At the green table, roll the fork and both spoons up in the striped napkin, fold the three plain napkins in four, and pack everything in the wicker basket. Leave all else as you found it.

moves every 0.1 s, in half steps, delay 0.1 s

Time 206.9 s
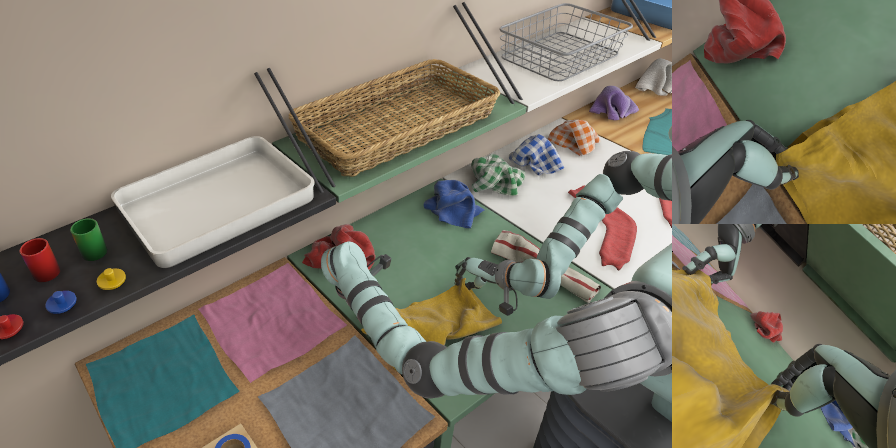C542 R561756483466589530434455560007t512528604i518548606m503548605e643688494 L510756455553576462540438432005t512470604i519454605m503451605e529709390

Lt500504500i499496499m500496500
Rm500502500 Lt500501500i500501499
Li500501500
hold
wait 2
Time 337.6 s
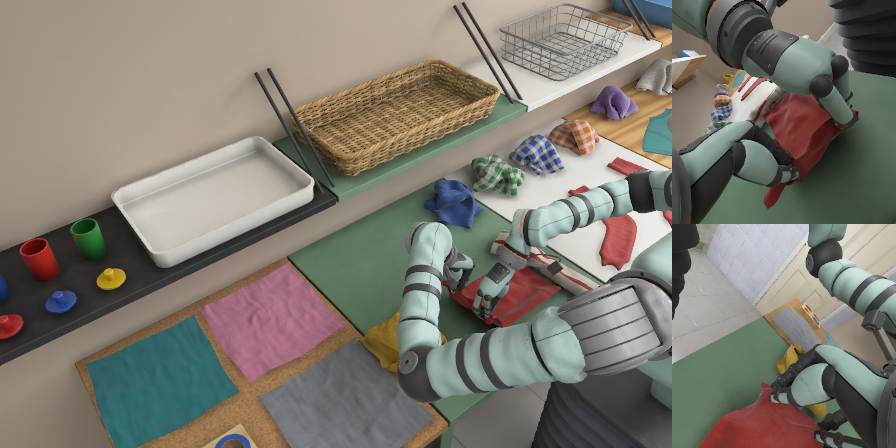C542 R569744452494600497419493442000t511533606i517543606m504544606e656702496 L556745469496600497419495442000t512469605i517457606m504458605e527709387

R534468521496500505500 L535468524494500508500
R537474524496500505500 L537470524494500508500
R541476526495500506500 L541474526494500508500
R542478527494500508500 L542478529496500509500e521486552
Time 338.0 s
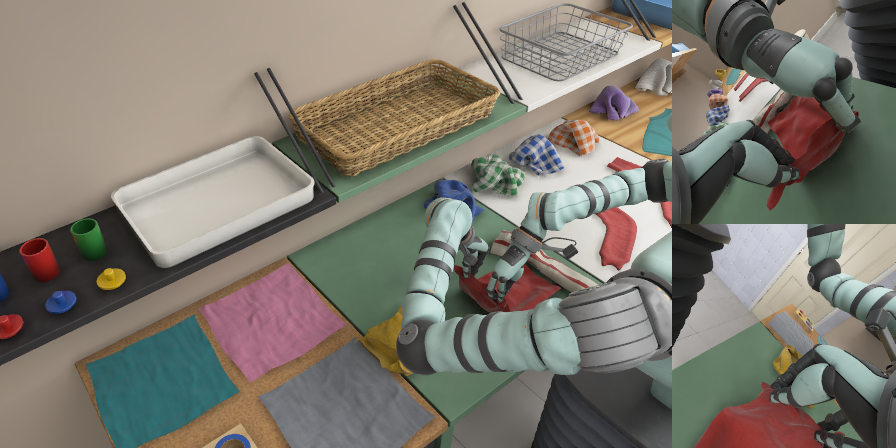C542 R577738457490599493419488443000t511533606i517543606m504544606e665699501 L564738475489599492419487442000t512469605i517457606m504458605e527704397

R542482527495500506500 L543480530496500509500e526488552
R544488528495500506500 L544486528494500508500
R542496527494500508500 L542496527494500508500
R542502527496498509500 L542502529493500510500
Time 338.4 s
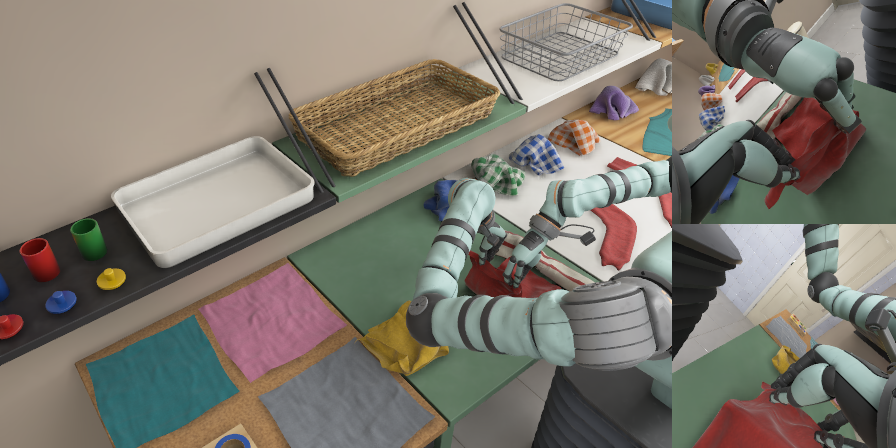C542 R586735464484598489420481443000t511533606i517543606m504544606e678697503 L573735481483598487420479443000t512469605i517457606m504458605e532700409

R542508527496498509500 L542508527493500510500
R542516527494500508500 L542514527495500511500
R542520529495500506500 L542518527495500511500
R541520526495500506500 L541520526493500510500
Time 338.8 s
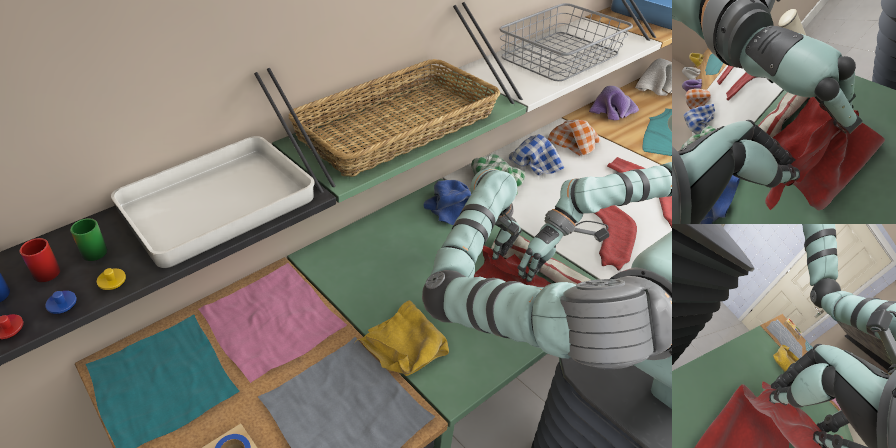C542 R596739471477596484422472444000t511533606i517543606m504544606e695697501 L583739489474595481423468445000t512469605i517457606m504458605e543697422

R537522524494500508500 L537522524493500510500
R533526523494500508500 L535522524495502511500
R533528520495500506500 L533524523495502511500
R531530519495500506500 L531530519493500510500
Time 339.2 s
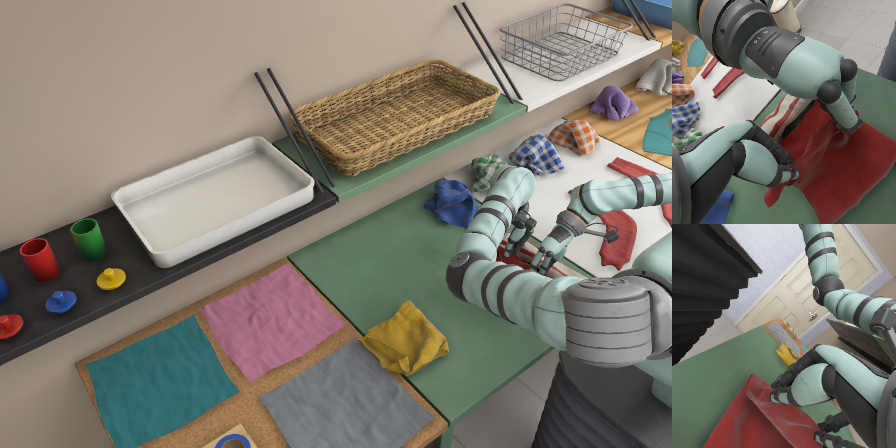C542 R603744476472594480424466445000t511533606i517543606m504544606e702698497 L590744494467592477425460447000t512469605i517457606m504458605e551695428

R529534518497500507500 L529532518496500509500
R524534514497500507500 L524532514496500509500
R519530511497500505500 L521528512497500507500e547482522
R514522507498500504500 L514518507497500505500e533480518
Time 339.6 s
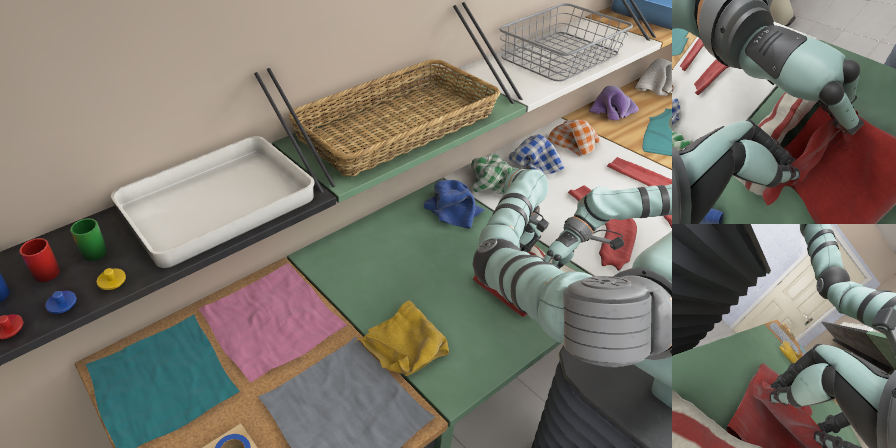C542 R609752481466591477426459447000t511533606i517543606m504544606e708704491 L597752498460587472429451450000t512469605i517457606m504458605e566692435

R507512503 L507508503e521486512
R503504499 L503502499
R501498498500500500500
hold
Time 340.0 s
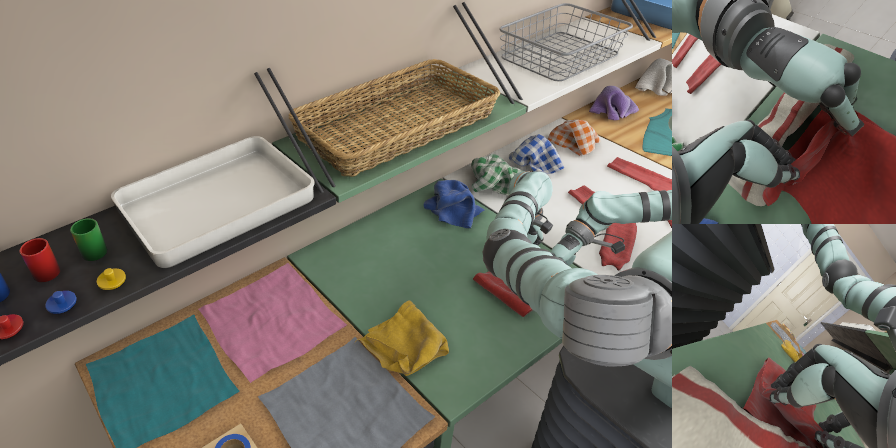C542 R611754481466591476426458447000t511533606i517543606m504544606e709705490 L598754499459587471429450450000t512469605i517457606m504458605e568691437

hold
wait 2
R497496496
L498496495
R498498495
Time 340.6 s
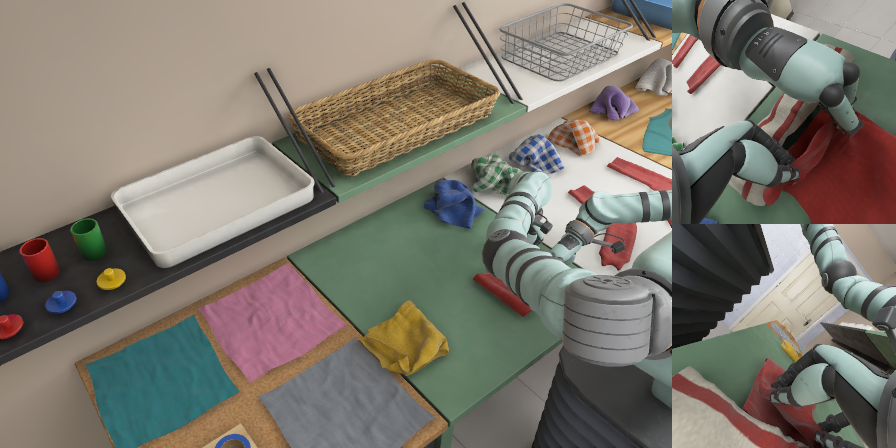C542 R610754481466591476426458447000t511533606i517543606m504544606e709705490 L597754499459587471429450450000t512469605i517457606m504458605e568691436

hold
L499498497
hold
Rt504521492i500488495m500494497 L499496497t502480492i500512495m499504498
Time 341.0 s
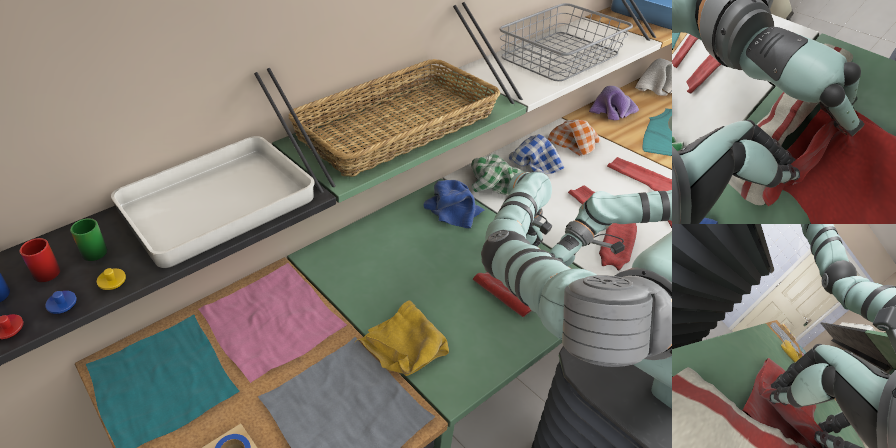C542 R610754481466591476426458447000t511533606i517543606m504544606e709705490 L597754499459587471429450450000t512469605i517457606m504458605e568691436

Rt503509496i501499498m500501498 Lt501491496i501502498m499497499
Rt502494499i500512501m500509500 Lt500504499i500490500m499489500
Rt502488499i498515500m500511499 Lt500510499i499487499m500487500
Rt502485500i498515500m500511500 Lt500512500i499487499m500488500
